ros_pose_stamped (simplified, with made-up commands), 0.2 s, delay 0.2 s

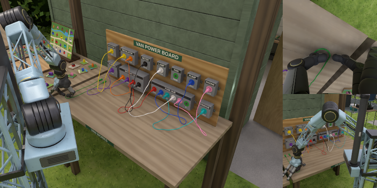R 163 692 3, 5 14 -99, -79 62 5, 13, tips 0 -19 157, 30 122 159, 0 17 160, -30 125 157. Base. Camera 178 -888 985, 29 79 -54, 94 -34 1
pose: {position: {x: 0.1630, y: 0.6920, z: 0.0035}, orientation: {x: -0.435, y: 0.897, z: 0.053, w: 0.052}}
gripper: {position: 0.0126}
thumb: {thumb_x: 0.0000, thumb_y: -0.0188, thumb_z: 0.1567}
index: {index_x: 0.0303, index_y: 0.1224, index_z: 0.1591}
middle: {middle_x: 0.0000, middle_y: 0.0171, middle_z: 0.1599}
ring: {ring_x: -0.0303, ring_y: 0.1246, ring_z: 0.1565}
base: {forward: 0.0000, left: 0.0000, turn_left: 0.000}

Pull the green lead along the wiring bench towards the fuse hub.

pose: {position: {x: 0.1629, y: 0.6917, z: 0.0014}, orientation: {x: -0.435, y: 0.897, z: 0.054, w: 0.052}}
gripper: {position: 0.0034}
thumb: {thumb_x: 0.0000, thumb_y: -0.0147, thumb_z: 0.1576}
index: {index_x: 0.0303, index_y: 0.1251, index_z: 0.1565}
middle: {middle_x: 0.0000, middle_y: 0.0121, middle_z: 0.1598}
ring: {ring_x: -0.0303, ring_y: 0.1247, ring_z: 0.1565}
base: {forward: -0.0001, left: 0.0000, turn_left: 0.000}
